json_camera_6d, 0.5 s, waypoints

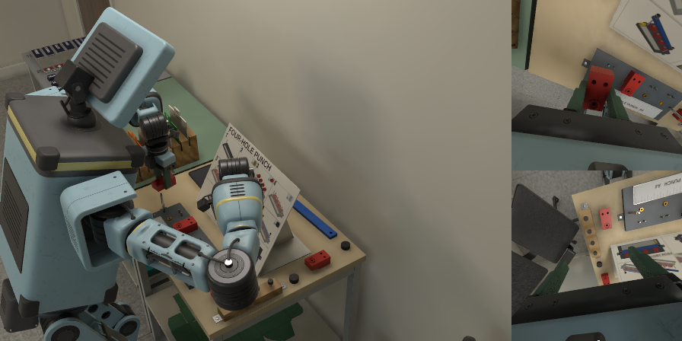R -42 171 1509, 4 80 60, -52 -50 70, 110. L -296 35 1863, 4 80 60, 70 41 -59, 36. Base. Camera 1280, -4 -80 -60
{"right": {"position": [-0.042, 0.171, 1.509], "rotation": [-0.854, 0.341, -0.393, -0.519, -0.496, 0.697], "gripper": 0.110}, "left": {"position": [-0.296, 0.035, 1.863], "rotation": [0.717, -0.441, 0.540, 0.696, 0.406, -0.592], "gripper": 0.036}, "base": [0.000, 0.000, 0.000]}

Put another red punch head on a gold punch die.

{"right": {"position": [-0.042, 0.171, 1.509], "rotation": [-0.854, 0.342, -0.392, -0.519, -0.496, 0.696], "gripper": 0.110}, "left": {"position": [-0.268, 0.102, 1.885], "rotation": [0.854, -0.338, 0.395, 0.519, 0.494, -0.698], "gripper": 0.000}, "base": [0.000, 0.000, 0.000]}
